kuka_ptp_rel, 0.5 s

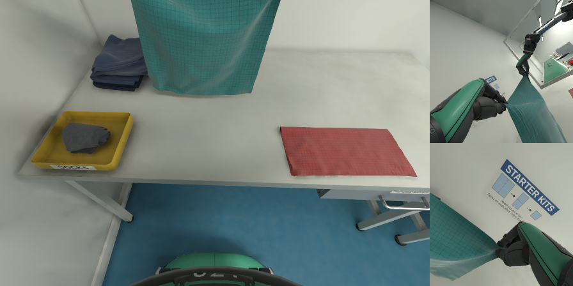R joints 136 33 -123 86 79 -49 60, 665 -147 1176, 29 0 -96, 96 1 29, 0, tips 16 44 124, 23 51 126, 3 46 125, -12 47 122, -28 49 109. L joints 82 36 -45 49 135 -71 -69, 660 180 1181, 25 -71 -66, -21 62 -76, 0, tips 14 -50 124, 22 -54 127, 2 -47 126, -12 -47 121, -27 -49 110. Torso joints 265. Base. Head 0 49. Camera 121 0 1309, 58 0 -81, 0 -100 0

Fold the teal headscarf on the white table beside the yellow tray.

R: PTP_REL {A1 -2.75, A2 -2.36, A3 -0.53, A4 -4.17, A5 3.40, A6 0.66, A7 -2.98}
L: PTP_REL {A1 -1.03, A2 -0.46, A3 -0.48, A4 -0.96, A5 -1.57, A6 1.53, A7 -0.80}
